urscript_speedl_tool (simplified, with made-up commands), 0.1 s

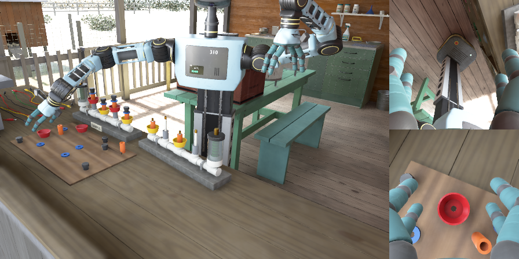R -664 510 1208, -63 76 18, 28 0 96, 88, tips 18 -52 131, 19 52 131, -19 53 131, -19 -52 131. L 310 210 1018, 0 100 0, -93 0 -38, 112, tips 19 66 131, 19 -66 131, -19 -66 131, -19 66 131. Base. Camera 1465, 1 40 92, 100 -3 0

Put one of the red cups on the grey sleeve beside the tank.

right: speedl(in_tool([-0.054, -0.004, 0.059, 0.00, 0.00, 0.00]), a=5)
right: rq_move(105)
right: set_thumb([0.000, 0.035, 0.000])
right: set_index([0.000, -0.033, 0.000])
right: set_middle([0.000, -0.030, 0.000])
right: set_ring([0.000, 0.035, 0.000])
left: speedl(in_tool([0.000, 0.000, 0.000, 0.00, 0.00, 0.00]), a=5)
left: rq_move(0)
left: set_thumb([0.000, 0.000, 0.000])
left: set_index([0.000, 0.000, 0.000])
left: set_middle([0.000, 0.000, 0.000])
left: set_ring([0.000, 0.000, 0.000])
set_base([0.000, 0.000, 0.00])
